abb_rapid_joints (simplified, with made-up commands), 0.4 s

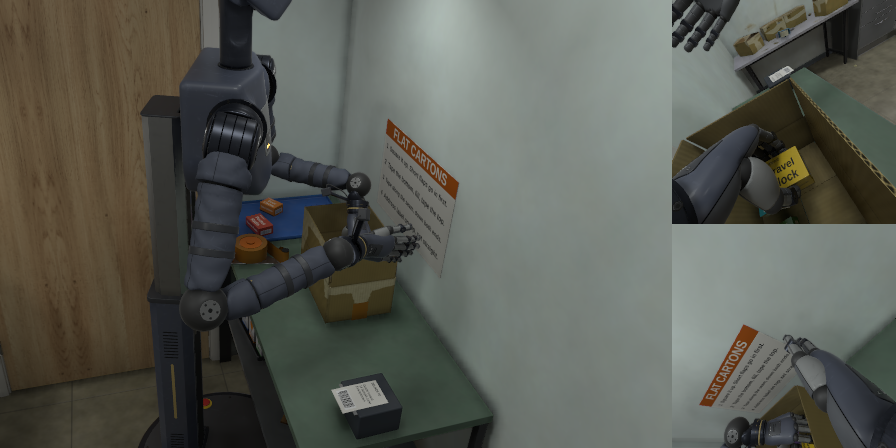R joints -11 33 -19 125 67 -30 63, 410 -48 383, 3 100 -4, 95 -4 -32, 30, tips 56 104 74, 27 143 97, 4 154 102, -18 145 98, -40 125 83. L joints 0 27 -21 102 59 -77 -48, 349 137 151, -22 -3 -98, -29 96 4, 44, tips 15 -17 124, 20 -76 126, 4 -76 125, -12 -76 122, -28 -90 109. Torso joints 929. Base. Camera 224 -1395 1153, 5 87 -50, 100 -1 8
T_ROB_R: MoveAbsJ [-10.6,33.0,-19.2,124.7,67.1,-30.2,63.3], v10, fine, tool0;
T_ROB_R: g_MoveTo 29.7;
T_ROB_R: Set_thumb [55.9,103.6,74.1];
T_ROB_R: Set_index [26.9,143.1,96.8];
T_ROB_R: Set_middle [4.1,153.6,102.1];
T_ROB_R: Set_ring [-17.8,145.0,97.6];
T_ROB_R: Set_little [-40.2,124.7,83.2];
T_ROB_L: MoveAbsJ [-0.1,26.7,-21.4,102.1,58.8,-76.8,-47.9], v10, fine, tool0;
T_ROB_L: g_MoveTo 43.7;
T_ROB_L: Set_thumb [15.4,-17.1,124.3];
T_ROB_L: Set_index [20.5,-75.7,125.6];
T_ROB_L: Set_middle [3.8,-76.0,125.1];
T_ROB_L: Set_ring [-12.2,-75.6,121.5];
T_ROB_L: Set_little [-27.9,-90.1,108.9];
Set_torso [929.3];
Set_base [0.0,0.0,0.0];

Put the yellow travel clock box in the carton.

T_ROB_R: MoveAbsJ [-10.6,33.1,-19.2,124.7,67.2,-30.1,63.2], v10, fine, tool0;
T_ROB_R: Set_thumb [56.5,104.0,74.4];
T_ROB_R: Set_index [27.0,143.0,96.8];
T_ROB_R: Set_middle [3.9,153.6,102.1];
T_ROB_R: Set_ring [-17.8,144.9,97.6];
T_ROB_R: Set_little [-40.2,124.9,83.2];
T_ROB_L: MoveAbsJ [0.6,23.0,-24.1,87.7,58.2,-68.1,-57.8], v200, fine, tool0;
T_ROB_L: g_MoveTo 28.9;
T_ROB_L: Set_thumb [15.9,-32.0,122.1];
T_ROB_L: Set_index [21.0,-67.4,124.4];
T_ROB_L: Set_middle [3.9,-72.3,124.4];
T_ROB_L: Set_ring [-12.5,-73.8,121.5];
T_ROB_L: Set_little [-27.9,-90.3,109.0];
